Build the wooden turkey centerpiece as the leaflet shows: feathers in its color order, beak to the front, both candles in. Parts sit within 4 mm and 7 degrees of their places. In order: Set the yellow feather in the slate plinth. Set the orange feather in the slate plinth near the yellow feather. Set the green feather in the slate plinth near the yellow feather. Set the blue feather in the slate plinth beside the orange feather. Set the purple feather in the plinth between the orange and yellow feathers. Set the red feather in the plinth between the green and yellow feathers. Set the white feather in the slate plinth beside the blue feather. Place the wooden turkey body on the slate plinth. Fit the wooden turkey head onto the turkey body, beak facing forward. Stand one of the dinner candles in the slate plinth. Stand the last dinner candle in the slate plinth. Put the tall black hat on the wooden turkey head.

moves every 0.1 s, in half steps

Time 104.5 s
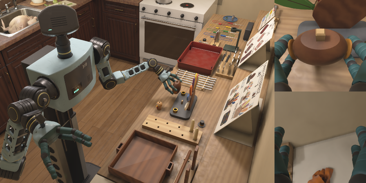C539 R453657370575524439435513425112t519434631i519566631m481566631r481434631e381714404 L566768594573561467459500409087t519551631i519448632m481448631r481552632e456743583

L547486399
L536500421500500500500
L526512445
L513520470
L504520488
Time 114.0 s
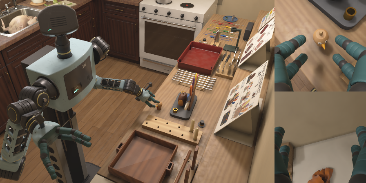C539 R453657370576524439435513425112t519434631i519566631m481566631r481434631e381714404 L527774568566571525536500407046t518531631i519469631m481469631r481531631e418736580

hold
L504504504
L510512508
L520522509
L528530513
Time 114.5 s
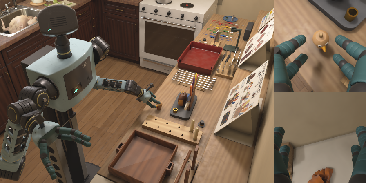C539 R452657370576524439435513425112t519434631i519566631m481566631r481434631e381714404 L529777569566571525536500407046t518531631i519469631m481469631r481531631e420737580

L532536515
L532534515
L526528511500498500500
L518520509
hold
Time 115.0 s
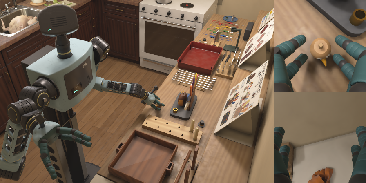C539 R453657370576524439435513425112t519434631i519566631m481566631r481434631e381714404 L535783571566571526537500407046t518531631i519469631m481469631r481531631e426740579

L502504504
hold
hold
Lt500495500i500505500m500505500r500495500
hold
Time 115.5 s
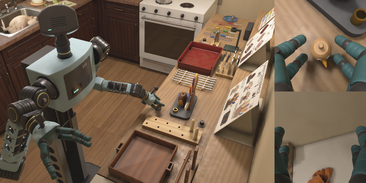C539 R453657370576524439435513425112t519434631i519566631m481566631r481434631e381714404 L536783571566571526537500407043t519529631i519471631m481470631r481530631e426740579

Lt500495500i500505500
Lt500495500i500505500m500505500r500495500
Lt500495500i500505500m500505500r500495500
Lt500495500i500505500m500505500
Lt500495500i500505500m500505500r500495500
